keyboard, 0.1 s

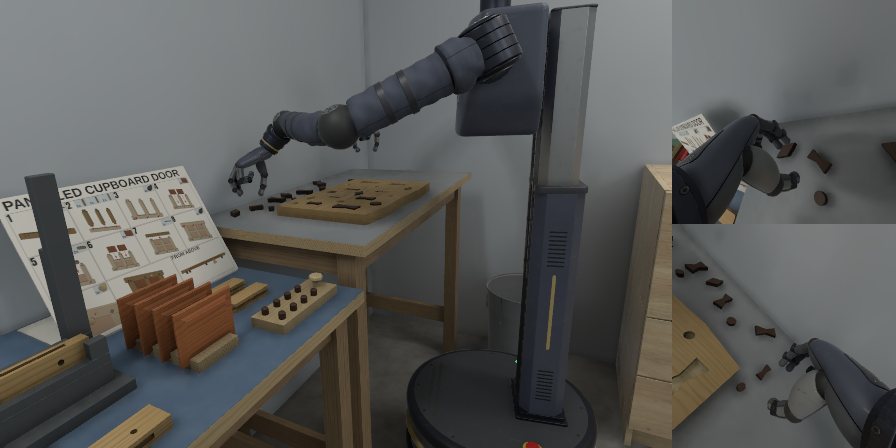R 105 160 1600, 0 100 0, -96 0 30, 50, tips 15 14 124, 23 80 125, 6 79 125, -10 40 66, -21 39 60. L -263 227 1212, -8 100 0, 99 8 6, 44, tips 15 -17 125, 24 -76 125, 6 -76 125, -10 -40 66, -22 -39 60. Base. Camera 1133, -1 27 96, 100 5 0

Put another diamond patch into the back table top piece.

L> a12 f4 s7 q2 x1
